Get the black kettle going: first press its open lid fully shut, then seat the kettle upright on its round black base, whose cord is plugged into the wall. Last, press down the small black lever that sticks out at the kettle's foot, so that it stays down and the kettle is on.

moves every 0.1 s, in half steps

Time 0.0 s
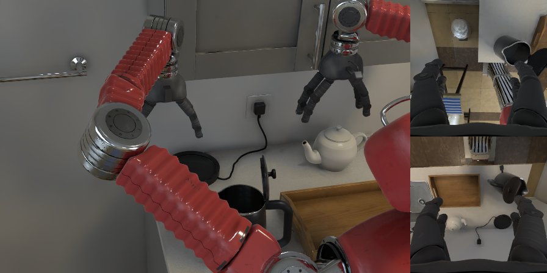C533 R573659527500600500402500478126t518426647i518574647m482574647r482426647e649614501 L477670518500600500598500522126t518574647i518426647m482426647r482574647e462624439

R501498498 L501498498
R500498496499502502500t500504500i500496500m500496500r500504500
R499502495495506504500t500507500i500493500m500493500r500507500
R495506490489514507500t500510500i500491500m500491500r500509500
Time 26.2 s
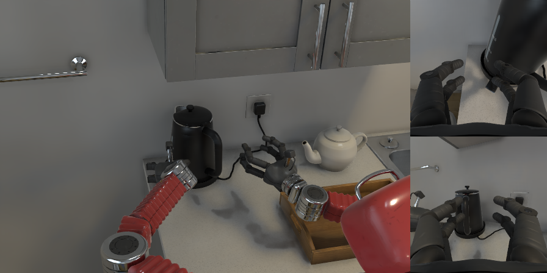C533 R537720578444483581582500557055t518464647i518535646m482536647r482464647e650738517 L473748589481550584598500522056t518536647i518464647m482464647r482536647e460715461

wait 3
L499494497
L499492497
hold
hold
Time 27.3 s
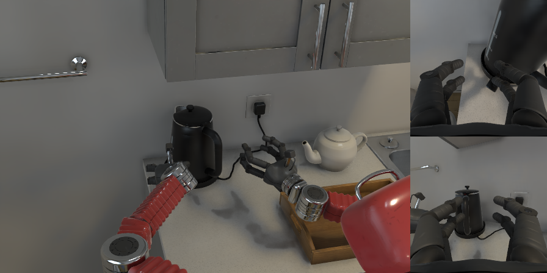C533 R537720578444483581582500557055t518464647i518535646m482536647r482464647e650738517 L473749589481550584598500522056t518536647i518464647m482464647r482536647e460716461

L501522498
L500522496e502508501
L499518497e501506498
L501512498e502506501
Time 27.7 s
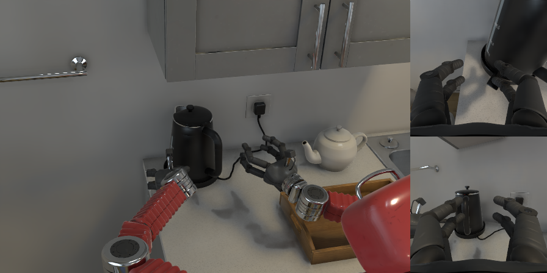C533 R537720578444483581582500557055t518464647i518535646m482536647r482464647e650738517 L473754589481550585598500522056t518536647i518464647m482464647r482536647e460717461

L501516498500500500500e502508501
L499516497
hold
hold
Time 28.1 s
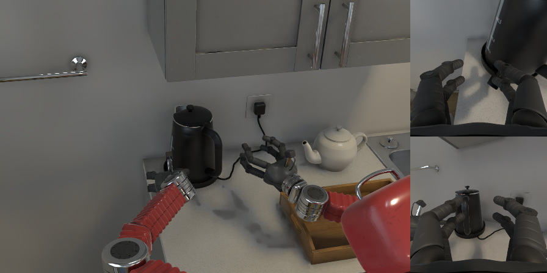C533 R537720578444483581582500557055t518464647i518535646m482536647r482464647e650738517 L473756589481550585598500522056t518536647i518464647m482464647r482536647e460718461

hold
L500488500
L501474498
L503448495
L504430481
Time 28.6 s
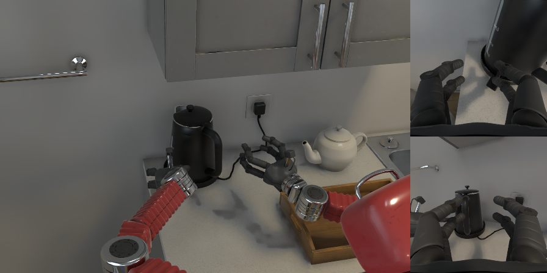C533 R537720578444483581582500557055t518464647i518535646m482536647r482464647e650738517 L473751589481550585598500522056t518536647i518464647m482464647r482536647e459716461

L511426455e475466471
L516432430e465466450
L519434415e463472442
L519436411e467476443
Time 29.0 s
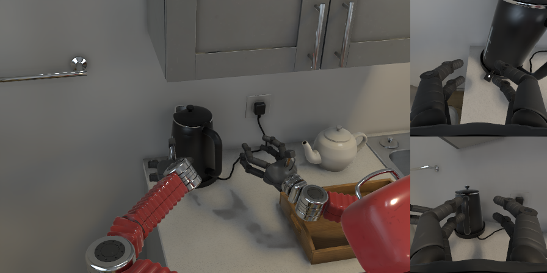C533 R537720578444483581582500557055t518464647i518535646m482536647r482464647e650738517 L476736576481549585598500522056t518536647i518464647m482464647r482536647e453710451

L519440415e472478446
L517448429e479480454
L512464449
L507476469
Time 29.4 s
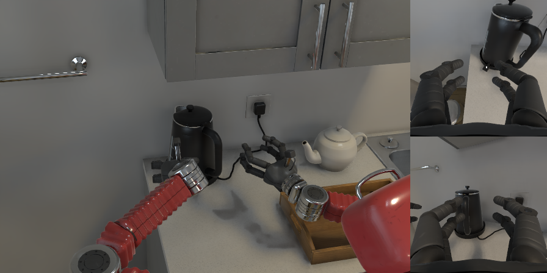C533 R537720578444483581582500557055t518464647i518535646m482536647r482464647e650738517 L480726561481550585598500522056t518536647i518464647m482464647r482536647e448705441

L504486486
hold
hold
hold
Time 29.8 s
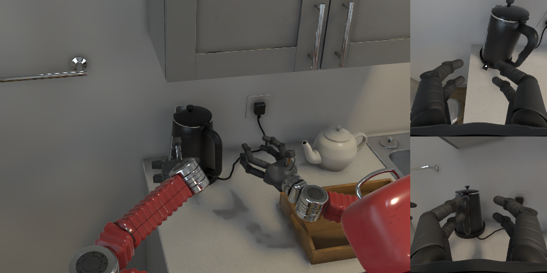C533 R537720578444483581582500557055t518464647i518535646m482536647r482464647e650738517 L480725559481550585598500522056t518536647i518464647m482464647r482536647e447705440

hold
hold
hold
hold
